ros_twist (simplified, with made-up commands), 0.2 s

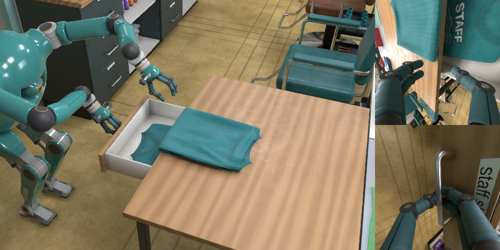R 561 6 10, 67 0 -74, 74 0 67, 0, tips 0 -2 143, 12 4 145, -12 3 146. L 756 113 204, 67 1 -75, -75 0 -67, 55, tips 0 37 146, 12 -36 146, -12 -35 146. Base. Camera 1335 -1171 1211, -27 72 -64, 93 36 1

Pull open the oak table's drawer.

right_twist: {linear: {x: -0.073, y: 0.001, z: -0.001}, angular: {x: 0.02, y: 0.11, z: -0.03}}
right_gripper: {position: 0.000}
right_thumb: {thumb_x: 0.000, thumb_y: 0.000, thumb_z: 0.000}
right_index: {index_x: 0.000, index_y: 0.000, index_z: 0.000}
right_middle: {middle_x: 0.000, middle_y: 0.000, middle_z: 0.000}
left_twist: {linear: {x: 0.000, y: 0.000, z: 0.000}, angular: {x: 0.00, y: 0.00, z: 0.00}}
left_gripper: {position: 0.055}
left_thumb: {thumb_x: 0.000, thumb_y: 0.000, thumb_z: 0.000}
left_index: {index_x: 0.000, index_y: 0.000, index_z: 0.000}
left_middle: {middle_x: 0.000, middle_y: 0.000, middle_z: 0.000}
cmd_vel: {linear: {x: 0.000, y: 0.000}, angular: {z: 0.00}}
